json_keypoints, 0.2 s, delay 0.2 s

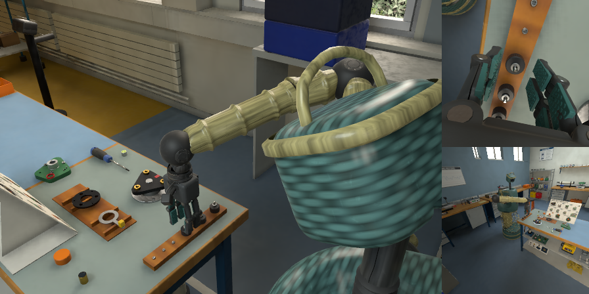R 587 -264 65, 0 0 -100, 100 -9 0, 46. Base. Camera 6 331 805, 51 -68 -53, -81 -58 -3
{"arm": {"points": [586.4, -263.9, 184.8, 553.6, -261.1, 64.8, 619.7, -267.0, 64.9]}, "base": [0.0, 0.0, 0.000]}

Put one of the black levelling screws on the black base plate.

{"arm": {"points": [586.0, -264.2, 158.0, 553.8, -261.2, 37.9, 619.3, -267.1, 38.2]}}
